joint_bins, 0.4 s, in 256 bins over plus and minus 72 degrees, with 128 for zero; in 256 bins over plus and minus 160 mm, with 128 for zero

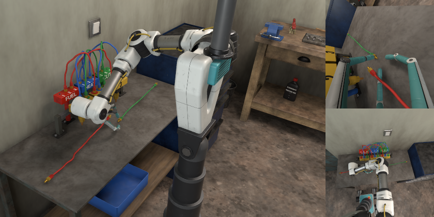R joints 78 10 -123 95 75 -106 4, 474 -164 35, 0 -75 -66, 1 66 -75, 44, tips 0 -27 199, 23 13 200, -28 17 200. Torso joints 439. Base. Camera -290 876 929, 38 -76 -53, -87 -49 8

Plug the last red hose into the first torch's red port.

134 160 138 153 121 158 117 58 128 128 128 128 128 128 131 126 128 128 128 128 128
